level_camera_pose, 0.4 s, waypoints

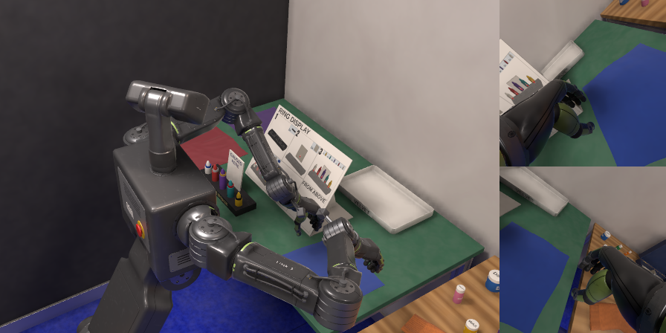R 316 1187 1144, -1 100 4, 89 -1 45, 47, tips 15 16 125, 21 78 126, 4 78 126, -12 78 122, -27 80 109. L 195 1254 1372, 0 100 0, -90 0 -44, 46, tips 15 -16 125, 21 -77 125, 4 -77 125, -12 -78 122, -27 -81 109. Base. Camera 1347, 0 59 81, 100 -1 0
R579797536499600504589499545047t500500500i500500500m500500500r500500500l500500500 L549813593500600500410500456046t500500500i500500500m500500500r500500500l500500500 B500500500

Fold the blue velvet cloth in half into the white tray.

R575814545495599510586500550045t500501500i500499500m500499499l500499500 L549813593499600501410500456045t500499500i500499500m499500500r500501500l500501500
